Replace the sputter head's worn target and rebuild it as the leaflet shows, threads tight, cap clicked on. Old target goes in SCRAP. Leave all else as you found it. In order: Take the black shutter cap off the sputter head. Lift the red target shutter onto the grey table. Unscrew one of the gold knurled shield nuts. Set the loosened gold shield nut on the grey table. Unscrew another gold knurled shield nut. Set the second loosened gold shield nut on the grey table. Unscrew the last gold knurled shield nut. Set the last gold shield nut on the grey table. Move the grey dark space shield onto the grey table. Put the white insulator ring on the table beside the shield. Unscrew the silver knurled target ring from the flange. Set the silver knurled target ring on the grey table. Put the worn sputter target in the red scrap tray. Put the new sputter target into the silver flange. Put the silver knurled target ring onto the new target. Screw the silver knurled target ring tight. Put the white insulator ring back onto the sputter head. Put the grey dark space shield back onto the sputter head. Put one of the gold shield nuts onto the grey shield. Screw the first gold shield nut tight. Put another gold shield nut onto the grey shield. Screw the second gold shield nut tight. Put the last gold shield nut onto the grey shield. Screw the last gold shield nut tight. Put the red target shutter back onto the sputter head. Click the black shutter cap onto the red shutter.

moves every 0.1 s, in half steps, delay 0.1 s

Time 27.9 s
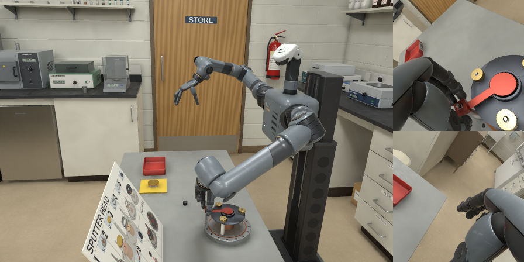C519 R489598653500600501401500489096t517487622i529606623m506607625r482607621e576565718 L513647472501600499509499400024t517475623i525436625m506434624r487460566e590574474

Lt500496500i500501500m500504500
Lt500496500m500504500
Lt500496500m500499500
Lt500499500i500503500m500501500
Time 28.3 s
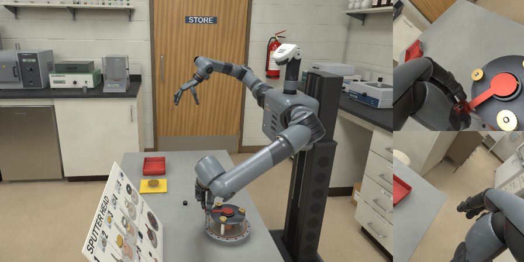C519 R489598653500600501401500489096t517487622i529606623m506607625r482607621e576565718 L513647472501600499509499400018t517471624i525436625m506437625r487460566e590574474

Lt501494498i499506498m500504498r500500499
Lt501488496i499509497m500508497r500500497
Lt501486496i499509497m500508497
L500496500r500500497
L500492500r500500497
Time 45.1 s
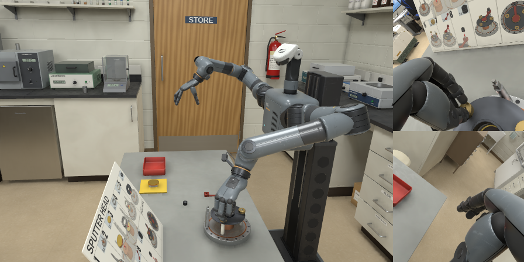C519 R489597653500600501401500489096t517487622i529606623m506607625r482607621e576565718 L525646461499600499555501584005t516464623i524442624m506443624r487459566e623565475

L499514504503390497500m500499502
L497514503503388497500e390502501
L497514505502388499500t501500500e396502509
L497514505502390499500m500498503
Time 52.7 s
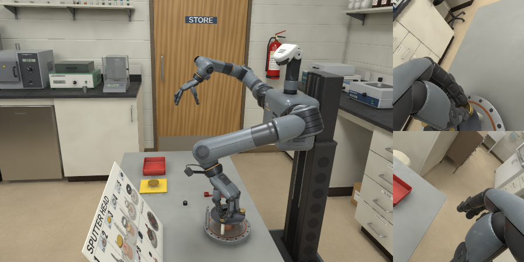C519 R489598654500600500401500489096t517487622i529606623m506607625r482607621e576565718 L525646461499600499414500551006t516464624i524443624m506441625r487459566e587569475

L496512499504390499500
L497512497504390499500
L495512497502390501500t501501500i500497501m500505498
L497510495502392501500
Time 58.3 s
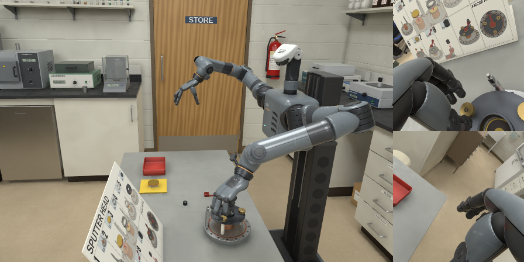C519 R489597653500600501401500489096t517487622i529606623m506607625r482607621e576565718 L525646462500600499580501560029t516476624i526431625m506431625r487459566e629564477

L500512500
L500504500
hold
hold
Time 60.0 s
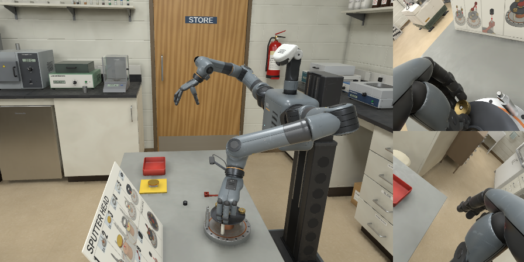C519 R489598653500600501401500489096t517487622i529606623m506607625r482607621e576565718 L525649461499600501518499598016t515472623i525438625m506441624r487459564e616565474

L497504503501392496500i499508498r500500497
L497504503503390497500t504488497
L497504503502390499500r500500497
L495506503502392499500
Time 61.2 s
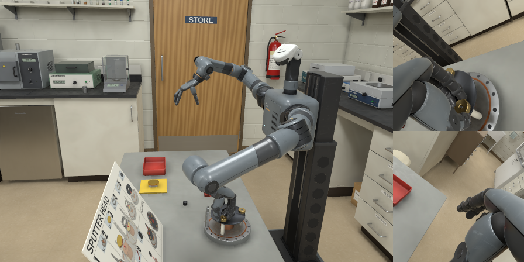C519 R489598654500600501401500489096t517487622i529606623m506607625r482607621e576565718 L525649462500600499422500437016t517471623i525437625m506441624r486458556e581579476

L500498494501390502500
L500498494503390503500
L500498494503390503500
L502496494501390502500
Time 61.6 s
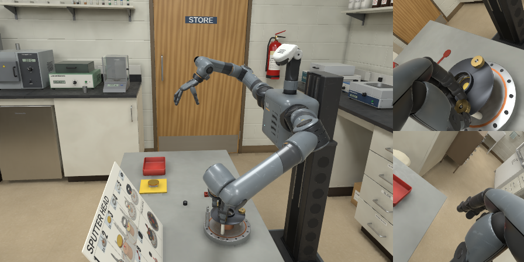C519 R489598654500600501401500489096t517487622i529606623m506607625r482607621e576565718 L525649462500600500492500400016t517471623i525437625m506441624r486458556e593578472

L501498496501390502500
L501498496501390502500
L503498497501390502500
L502500499501392502500t500490498
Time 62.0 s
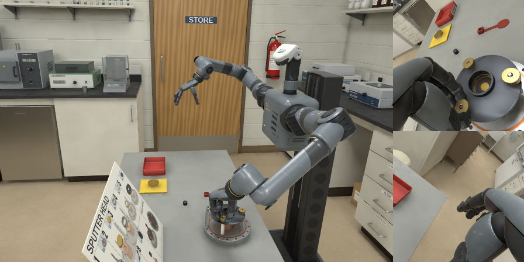C519 R489598653500600501401500489096t517487622i529606623m506607625r482607621e576565718 L525649462500600500567500426016t517471623i525437625m506441624r486458556e612569472

L502500499501402502500e560462522
L502500499501414502500
L502498501501430502500
L502496501499460502500
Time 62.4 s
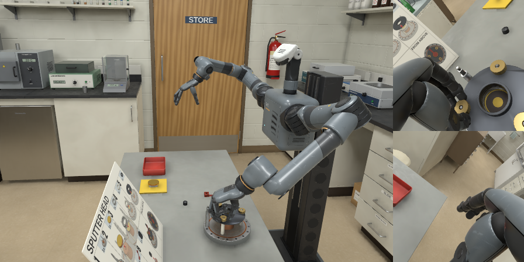C519 R489598653500600501401500489096t517487622i529606623m506607625r482607621e576565718 L526649463500600500599500486016t516472623i525438625m506441624r486458556e624561476

L500492500
L500488500
L502484499t502491498i499508497m500502499
L502480499t502492499i499507498
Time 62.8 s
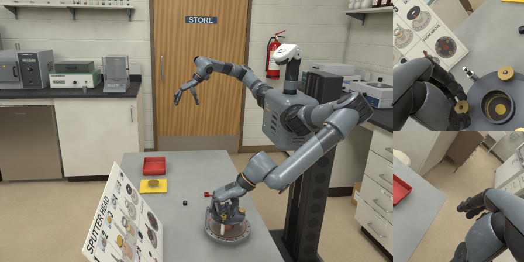C519 R489598653500600501401500489096t517487622i529606623m506607625r482607621e576565718 L526648463499600500600501497016t516472623i525438625m506441624r486458556e626558478

L499474502500502500500t502492498
L498462508500508500500e512498503
L493456519500524500500m500502500
L478466542500556500500
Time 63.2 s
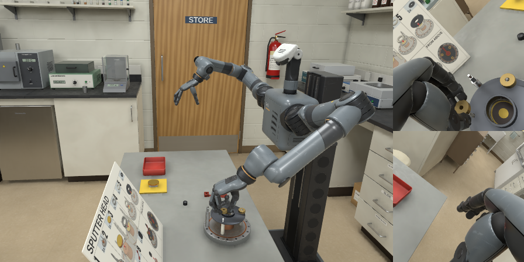C519 R489598653500600501401500489096t517487622i529606623m506607625r482607621e576565718 L525641464499600500600501492017t516472623i525438625m506441624r486458556e628557479

L469482562499582498500
L464494565498594499500t501491498i499508498m500502499
L464500563500598500500t501490498m500503499
L466502563500600500500t502488497i499509497m500503498
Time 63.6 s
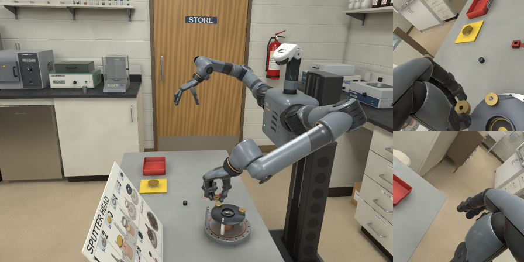C519 R489598653500600501401500489096t517487622i529606623m506607625r482607621e576565718 L519637476499600499577500436017t516472623i525438625m506441624r486458556e621562475

L469502560498598499500
L472504559498596499500
L472512557498596499500m500503499
L473524553498598499500
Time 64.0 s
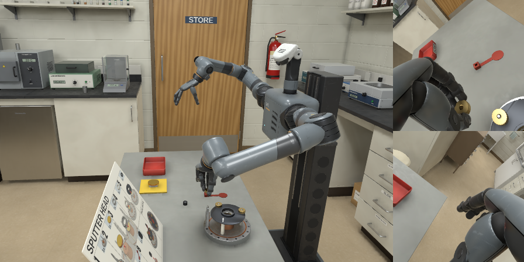C519 R489598653500600501401500489096t517487622i529606623m506607625r482607621e576565718 L513638489499600500514500401016t516472623i525438625m506441624r486458556e601573472

L475538547499598498500e389542528
L479552538498598499500e397534537
L486564529498598501500
L490572522496598501500
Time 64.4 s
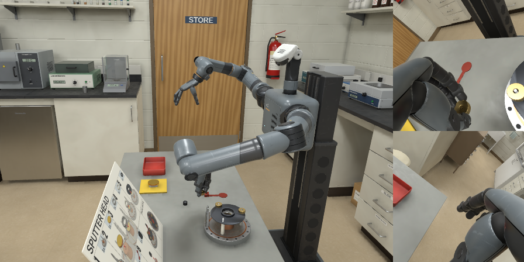C519 R489598653500600501401500489096t517487622i529606623m506607625r482607621e576565718 L508647498499600501443500418016t516472623i525438625m506441624r486458556e578582477

L492576514496590499500
L494574509498570499500
L497566505498546501500
L501550502498522501500
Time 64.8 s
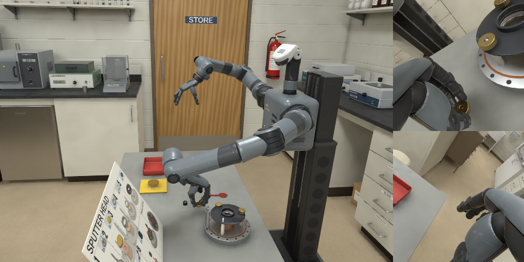C519 R489598653500600501401500489096t517487622i529606623m506607625r482607621e576565718 L506662501500600501407500464016t516472623i525438625m506441624r486458556e564589485

L502530501
Lt501491498i499508498m500501500
L501508498i499507498
Lt502489498i499508498m500502499
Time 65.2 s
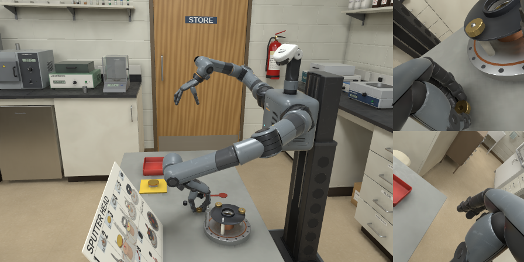C519 R489597654500600501401500489096t517487622i529606623m506607625r482607621e576565718 L506667501499600500405500470016t516472623i525439625m506441624r486458556e562591487

Lt502488497m500503498
Lt501492498i500505498m500502499
Lt500498499i500501499m500500501
Lt500501500i500499500m500499501
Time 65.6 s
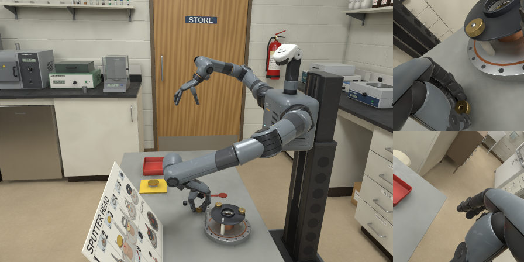C519 R489598654500600501401500489096t517487622i529606623m506607625r482607621e576565718 L506667501500600500405500470017t516473623i525439625m506441624r486458556e562591487

L499506498t500501500i500498500m500498500
Lt500502500i500497501m500497500
Lt500502500m500497500
Lt501506500i501490500m500490500r500501503
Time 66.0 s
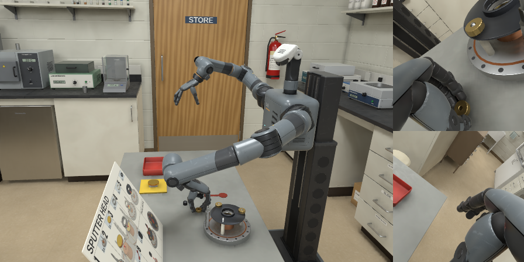C519 R489598654500600501401500489096t517487622i529606623m506607625r482607621e576565718 L506667501500600500405500470021t515475623i525438625m506439625r486458556e562591487

Lt501508500i501485500m500488500r500501505
Lt501505500i502484500m500491500r500500506
Li501487500m500494500r500501506
Lt501499500i501491500r500501505
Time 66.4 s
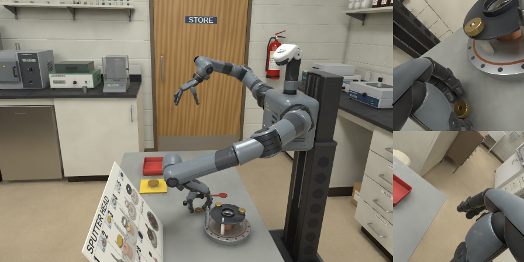C519 R489598653500600501401500489096t517487622i529606623m506607625r482607621e576565718 L506667501500600500405500470038t516482623i526426624m506428625r487458562e562591487

Lt500498500m500497500r500501504
Lt501496500i500497501m500501500
L502504501t501491499i500503500m500503499r500500499
L502502501t501487498i499506500m500506499r500500497
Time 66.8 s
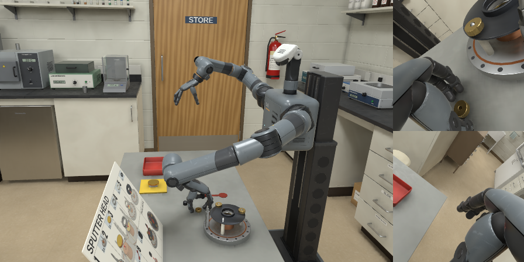C519 R489598653500600501401500489096t517487622i529606623m506607625r482607621e576565718 L506667501499600500405500470040t517480623i526421624m506426624r487460566e562591487

L500500500t501489498i499506500m500505499
L500492500t499506501i500503501m500498501r500500499
L500476500500502500500i500502500r500500503
L502456499500514500500
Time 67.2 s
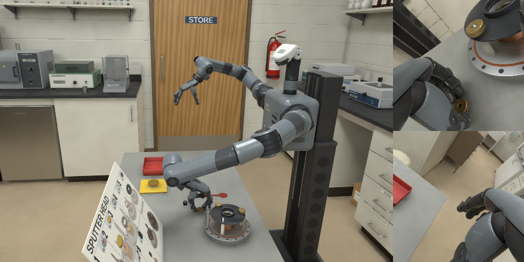C519 R489598653500600501401500489096t517487622i529606623m506607625r482607621e576565718 L506666501500600500405500470029t517474623i526426625m506430624r487460564e562591487

L507436496499544502500
L512426493499574502500i500499500
L517424492498592501500e514426495
L522428489498600501500e524412494
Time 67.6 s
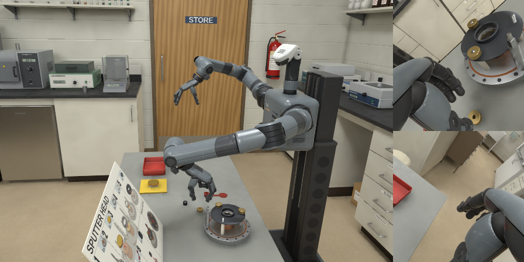C519 R489598653500600501401500489096t517487622i529606623m506607625r482607621e576565718 L508652500499600501400499509036t516480624i526427624m506427625r487460567e564583485

L529434483498602499500e543418487
L540448475498602499500e564436476
L548466467498602499500e588460464
L554480461496602501500e608474461
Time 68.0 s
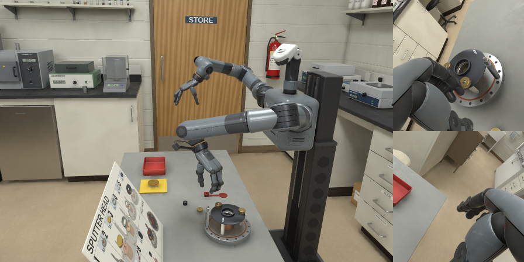C519 R489598654500600501401500489096t517487622i529606623m506607625r482607621e576565718 L514639495499600501434499575037t516480624i526427624m506427625r487460567e573566482

L555488459498602501500
L556492459498600501500
L561494458498600501500
L563494457498600501500
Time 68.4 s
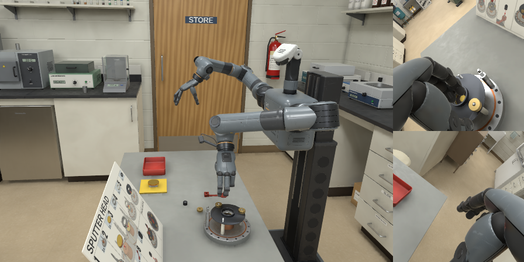C519 R489598653500600501401500489096t517487622i529606623m506607625r482607621e576565718 L526637486499600500504500600037t516480624i526426624m506427625r487460567e601563474

L564494455496598499500
L562494454498590499500
L552494462499570502500e624502562
L537494471499546502500e580498548
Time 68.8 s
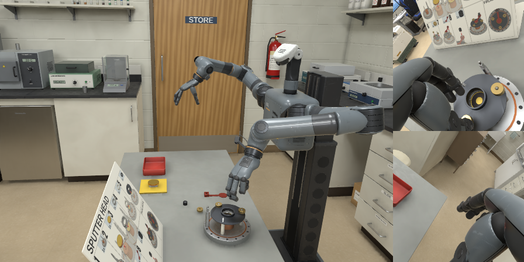C519 R489597653500600501401500489096t517487622i529606623m506607625r482607621e576565718 L540636477500600500567500574037t516480624i526426624m506427625r487460567e640567480

L519496482499522502500
hold
hold
L500502500501500498500
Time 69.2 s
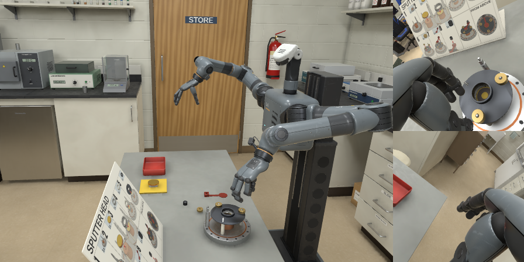C519 R489598653500600501401500489096t517487622i529606623m506607625r482607621e576565718 L543635474499600500578501562037t516480624i526426624m506427625r487460567e651567487

hold
hold
L500504500t501495500i500502500m500504500
L500510500t501489500i499508500m500509500
